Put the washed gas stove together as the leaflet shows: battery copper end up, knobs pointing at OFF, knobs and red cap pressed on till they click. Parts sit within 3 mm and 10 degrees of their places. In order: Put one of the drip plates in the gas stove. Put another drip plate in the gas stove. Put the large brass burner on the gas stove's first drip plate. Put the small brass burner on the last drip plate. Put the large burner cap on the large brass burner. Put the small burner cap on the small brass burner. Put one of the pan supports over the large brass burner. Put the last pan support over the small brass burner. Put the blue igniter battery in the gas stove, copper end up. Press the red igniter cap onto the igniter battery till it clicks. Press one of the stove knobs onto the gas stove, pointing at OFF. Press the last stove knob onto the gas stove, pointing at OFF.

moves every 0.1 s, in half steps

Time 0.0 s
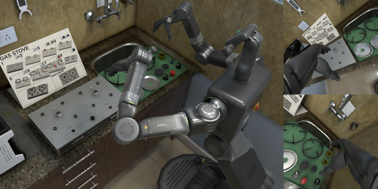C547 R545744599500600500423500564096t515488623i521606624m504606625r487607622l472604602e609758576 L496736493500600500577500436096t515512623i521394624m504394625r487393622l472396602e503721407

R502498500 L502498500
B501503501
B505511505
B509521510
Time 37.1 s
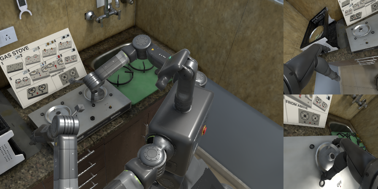C547 R455786517498600503501497600096t514475615i522618618m504618618r487616617l473607600e517720536 L435736398500600500590500457096t515512623i521394624m504394625r487393622l472396602e471722318

R525448534500492500500t501496497m500503497r500506495
R545458565500486500500t501501500
R559472588498482500500l499504497e592478569
R566486595498480500500t501502501e604480566
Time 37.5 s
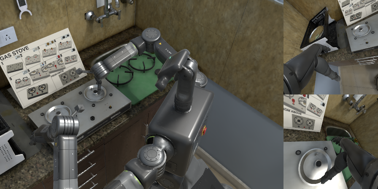C547 R463778528498600503492497600096t513472614i521621614m504621615r487622612l473614595e530715546 L435736398500600500590500457096t515512623i521394624m504394625r487393622l472396602e471722318

R566496597500480500500l499504497
R566498597500482500500l499503497
R568502597500482498500
R566500595500482498500
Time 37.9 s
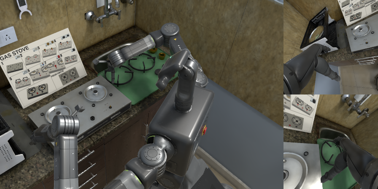C547 R477778549498600502477498597096t514473614i521621614m504621615r487622612l472618592e554715557 L435735398500600500590500457096t515512623i521394624m504394625r487393622l472396602e471722318

R564500595500480500500e616508523
R564502595500480500500e611506513
R566502595500482500500
R566500595500482500500
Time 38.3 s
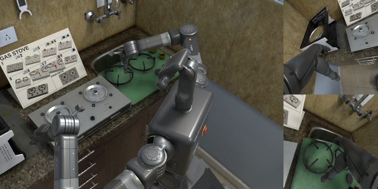C547 R489778566498600501465498594096t514473614i521621614m504621615r487622612l471618591e578717560 L435735398500600500590500457096t515512623i521394624m504394625r487393622l472396602e471722318

R566500597500482500500
R564500593500482500500
R564502593500482498500
R564502595500480498500
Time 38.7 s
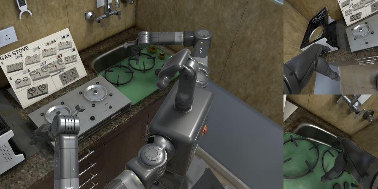C547 R503779587498600500453499588096t514473614i521621614m504621615r487622612l471618591e596722558 L435735398500600500590500457096t515512623i521394624m504394625r487393622l472396602e471722318

R564500595500480500500
R564500595502482500500
R564502595502482500500
R562502595500480500500
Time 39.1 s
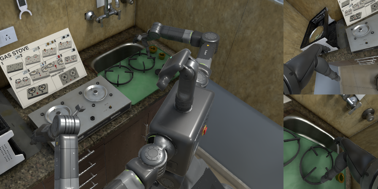C547 R518779610499600500439499580096t514473614i521621614m504621615r487622612l471618591e604724555 L435735398500600500590500457096t515512623i521394624m504394625r487393622l472396602e471722318

R562502593500480498500
R562504593502482498500
R557512586502482500500
R550522574502484500500
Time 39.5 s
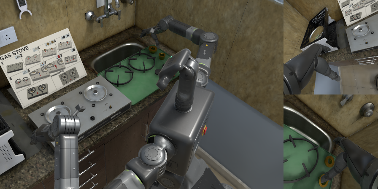C547 R531781629499600499429500570096t514473614i521621614m504621615r487622612l471618591e601724556 L435735399500600500590500457096t515512623i521394624m504394625r487393622l472396602e471722318

R536526555502486500500e465496513
R523530532502490498500
R509520515
hold
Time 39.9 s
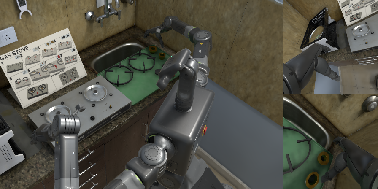C547 R537787637500600500424500565096t514473614i521621614m504621615r487622612l471618591e595724558 L435735399500600500590500457096t515512623i521394624m504394625r487393622l472396602e471722318

R500500500
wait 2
Rt501500500i500499501
Rt501503503i501495504m501498502r500491504l500499502
Rt503507505i502491507m501493505r500456504l501480512
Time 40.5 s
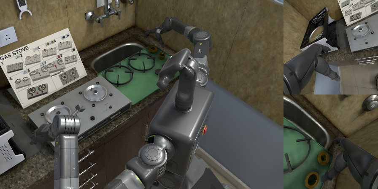C547 R537788638500600500424500565096t515474615i521620615m504621616r487620613l471618591e594724558 L435735399500600500590500457096t515512623i521394624m504394625r487393622l472396602e471722318

Rt498512507i503489507m502488508r501426480l505441510
Rt501512506i502489506m502487507r502433455l507425481
Rt502508504m501491505r500464457l506445459
Rt502504502i500496502r501491473l502479461
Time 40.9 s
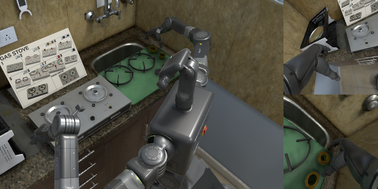C547 R537788638500600500424500565096t516487622i524608623m506607624r489541577l478541580e594724558 L435735399500600500590500457096t515512623i521394624m504394625r487393622l472396602e471722318

Rt499501501m500499501r501500492l500499483
Rr501500498l501500496
Rt499500500r500500498l501500498
R498498498500498500500t500503501i500495501m500498500r500500497l501500497
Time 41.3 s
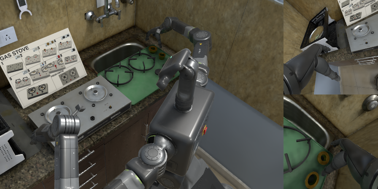C547 R537788638500600500424500565096t515487623i524606624m506606625r490540569l479539563e594724558 L435735399500600500590500457096t515512623i521394624m504394625r487393622l472396602e471722318

R498508496t500508501i500489501m500492500
R498520494t500513501i500486501m500488500
R498528494t500511500i500494500m500488500
R498528496t500505500i500496500m500495500
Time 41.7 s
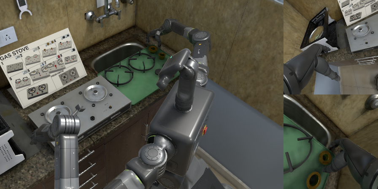C547 R537792637500600500424500564079t515500624i524593626m506595625r490540566l479539560e594725558 L435735399500600500590500457096t515512623i521394624m504394625r487393622l472396602e471722318

R498528498i500500499
R500526498t500506501i500496500m500498500r500500499l500500499
R500524498t500503500i500499500r501500500
R500520498t500503500i500497500m500498500
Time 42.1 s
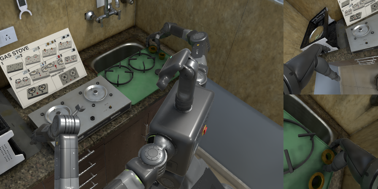C547 R537798637500600500424500564071t515504625i524590625m506592625r490540565l479539559e592727559 L435735399500600500590500457096t515512623i521394624m504394625r487393622l472396602e471722318

R500512498t500499500i500501500m500498500r500500501
Rt500499500i500501500
Ri500501500
hold
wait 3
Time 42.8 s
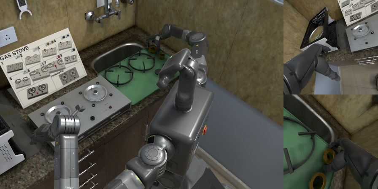C547 R537800637500600500424500564072t515504625i524590625m506590625r490540566l479539559e591727559 L435735399500600500590500457096t515512623i521394624m504394625r487393622l472396602e471722318

R500494498
hold
hold
hold
Rt500504500i500494500m500495500
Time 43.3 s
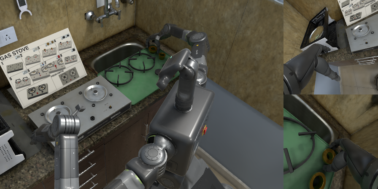C547 R537799637500600500424500565071t515504625i524590625m506590625r490540566l479539559e592727559 L435735399500600500590500457096t515512623i521394624m504394625r487393622l472396602e471722318

hold
Rt500504500i500494500m500495500
Rt500504500i500494500m500495500
Rt500504500i500495500m500495500
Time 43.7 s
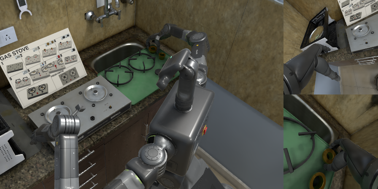C547 R537799637500600500424500565059t515509625i524582625m506583625r490540566l479539559e592727559 L435735399500600500590500457096t515512623i521394624m504394625r487393622l472396602e471722318

Rt500504500i500495500m500495500
Rt500504500i500500501m500495500
R500498498t500501500i500499500m500499500
Rt500508499i500496499m500497499r500500498l500500499
Rt501515499i499492499m500494499r500500497l501500497
Rt501517498i499491499m500492498
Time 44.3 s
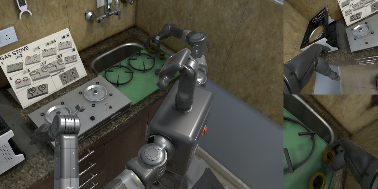C547 R537800637500600500424500564053t515512624i524580625m506581625r490540565l479539558e592727559 L435735399500600500590500457096t515512623i521394624m504394625r487393622l472396602e471722318

R500494498t501518498i499490499m500490498r500500497l501501497
R500484498i499490499m500490498r500500497
R498464498l500500498
R493444491r500500497l500500498
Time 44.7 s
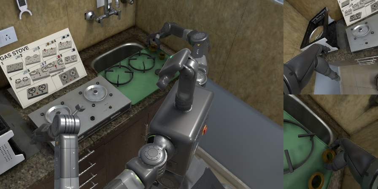C547 R537795637500600500424500564052t515512624i524579625m506580625r490540561l479540555e593726559 L435735399500600500590500457096t515512623i521394624m504394625r487393622l472396602e471722318

R482426473
R466428453r500501497l500501498
R450448432
R439466417
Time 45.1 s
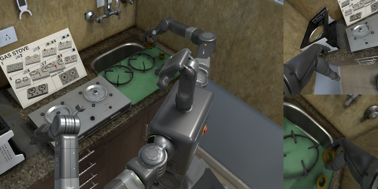C547 R529783626500600500424500565052t515512624i524579625m506579625r490541558l479541553e601724557 L435735398500600500590500457096t515512623i521394624m504394625r487393622l472396602e471722318

R435478411r500501498l500501498
R433484411
R435488411
R433488409r499501499
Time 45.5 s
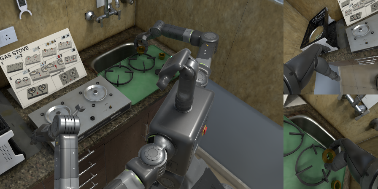C547 R515780607500600500424500565052t515512624i524579625m506579625r490542556l478542551e603724556 L435735399500600500590500457096t515512623i521394624m504394625r487393622l472396602e471722318

R435486411
R433488409e473486508 Le498500500
R433488409
R435486411
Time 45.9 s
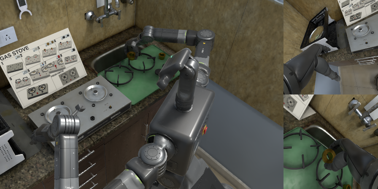C547 R500778589500600500424500565052t515512624i524579625m506579625r490542556l478542551e597721557 L435735399500600500590500457096t515512623i521394624m504394625r487393622l472396602e471722318

R437490411
R435488413e445482510 Le498500500
R435488411e436476507
R435486411
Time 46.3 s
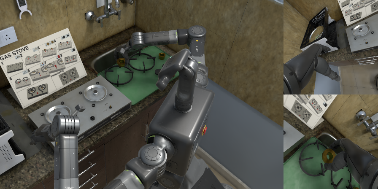C547 R487776570500600500424500565052t515512624i524579625m506579625r490542556l478542551e586718560 L435735398500600500590500457096t515512623i521394624m504394625r487393622l472396602e471722318

R435486409
R435488411
R435488411
R435488411e411480491
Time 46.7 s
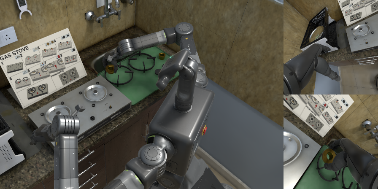C547 R474774553500600500424500565052t515512624i524579625m506579625r490542556l478542551e569715560 L435735398500600500590500457096t515512623i521394624m504394625r487393622l472396602e471722318

R437488411e410476483
R437486413e408480477
R437488411e405484471
R437488411e407486463
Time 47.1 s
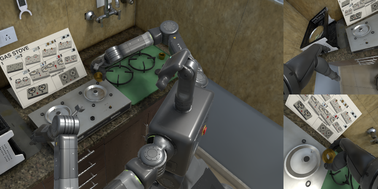C547 R458772532500600500424500565052t515512624i524579625m506579625r490542556l478542551e549711555 L435735398500600500590500457096t515512623i521394624m504394625r487393622l472396602e471722318

R437486413e410488457
R437488413e412490451
R437488411e413492445
R437488411500500502500e417492438
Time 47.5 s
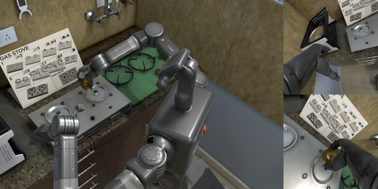C547 R444770513501600500424500565052t515512624i524579625m506579625r490542556l478542551e530708545 L435735398500600500590500457096t515512623i521394624m504394625r487393622l472396602e471722318

R439488415e423498436
R439486413e426498430
R439488413e428500421
R439488415e435500419
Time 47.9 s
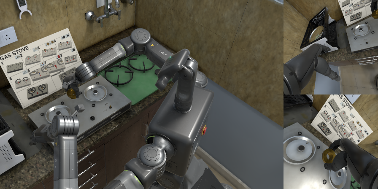C547 R430768495500600500424500565052t515512624i524579625m506579625r490542556l478542551e513708529 L435736398500600500590500457096t515512623i521394624m504394625r487393622l472396602e471722318

R441492416e441506416
R446498422e447510416
R452504432
R464514447
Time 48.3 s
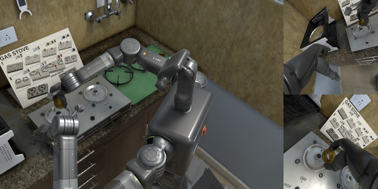C547 R418769479501600500424500565052t515512624i524579625m506579625r490542556l478542551e502710512 L435736398500600500590500457096t515512623i521394624m504394625r487393622l472396602e471722318

R477522466
R489524483e486528475
R496518494e493530491
R502512500e496526498
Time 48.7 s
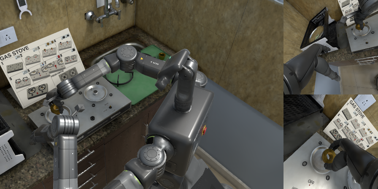C547 R416774475500600500424500565052t515512624i524579625m506579625r490542556l478542551e499716506 L435735398500600500590500457096t515512623i521394624m504394625r487393622l472396602e471722318

R504508502e498522502
hold
R502498500
hold
hold
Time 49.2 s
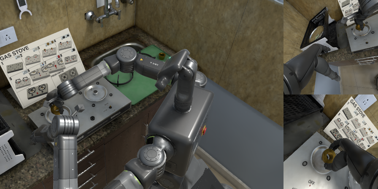C547 R416775475500600500424500565052t515512624i524579625m506579625r490542556l478542551e499718507 L435735398500600500590500457096t515512623i521394624m504394625r487393622l472396602e471722318

hold
hold
hold
R506496504
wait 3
R502498502
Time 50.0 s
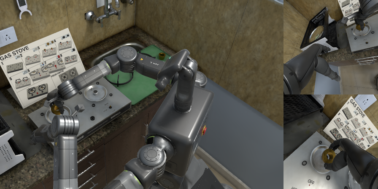C547 R416775475500600500424500565052t515512624i524579625m506579625r490542556l478542551e499718507 L435735398500600500590500457096t515512623i521394624m504394625r487393622l472396602e471722318

R502502504
R502506506500500498500
R502506504
R502506502
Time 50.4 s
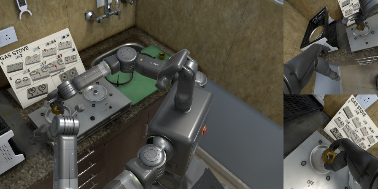C547 R416777476501600500424501565052t515512624i524579625m506579625r490542556l478542551e499719507 L435735398500600500590500457096t515512623i521394624m504394625r487393622l472396602e471722318

R502506500
R502506500
R504506500
R504506502
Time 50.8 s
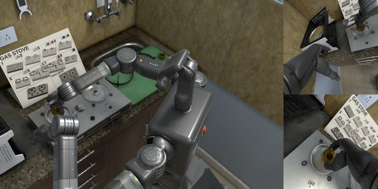C547 R416779476501600500424501565052t515512624i524579625m506579625r490542556l478542551e499720507 L435735398500600500590500457096t515512623i521394624m504394625r487393622l472396602e471722318

R504506502
R502508502
R502508500
R502506500e500516498
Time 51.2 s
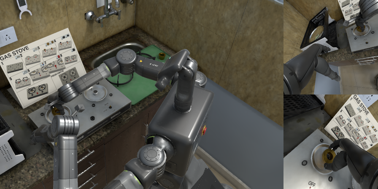C547 R416781476501600500424501565052t515512624i524579625m506579625r490542556l478542551e499722507 L435735398500600500590500457096t515512623i521394624m504394625r487393622l472396602e471722318

R504506500e500522500
R504506502e500518500
hold
R502496502
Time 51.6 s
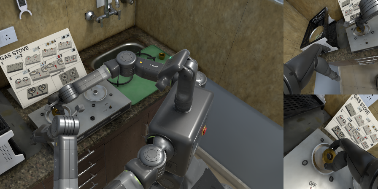C547 R416782476501600500424500565052t515512624i524579625m506579625r490542556l478542551e499725507 L435735398500600500590500457096t515512623i521394624m504394625r487393622l472396602e471722318

hold
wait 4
Rt501513499i500494500m500494499
Rt500504500i500498500m500498500
R502494500t500499500i500501500m500501500
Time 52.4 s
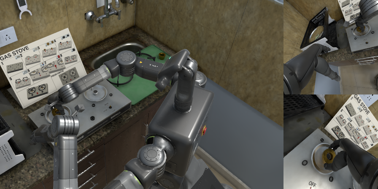C547 R416782476501600500424501565054t515511625i524580626m506580625r490542556l478542551e499725507 L435735398500600500590500457096t515512623i521394624m504394625r487393622l472396602e471722318

Rt500499500i500501500m500501500
R502492500t500499500i500502500m500502500
R504488502t500498500i500503500m500503500
R509468507t500495500i500506500m500506500r500499502l500499501
